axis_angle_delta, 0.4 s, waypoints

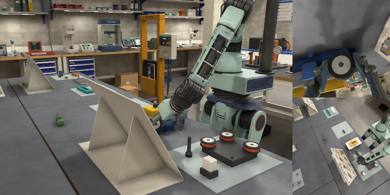R 490 43 55, -2 -76 -65, 100 -2 0, 57. Base. Camera 1074 887 442, -52 -82 -26, -84 54 0

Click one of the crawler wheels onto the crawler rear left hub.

position: -0.1 -0.9 0.0; rotation: -0.94 -0.19 0.29 0.1; gripper: 4.7
base: -0.1 0.1 0.0
